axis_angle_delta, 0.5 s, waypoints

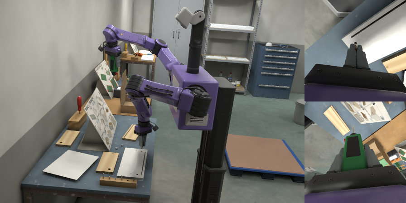R 450 -442 463, -14 -19 -97, 77 -64 1, 46. L 268 -131 65, 0 0 -100, 80 61 0, 6. Base. Camera 398 1413 878, -10 -94 -33, -99 9 7

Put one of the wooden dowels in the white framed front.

right position: 0.0 0.1 0.1; gripper: 3.6
left position: 0.0 0.2 -1.4; rotation: -0.28 -0.72 -0.64 0.2; gripper: 0.0
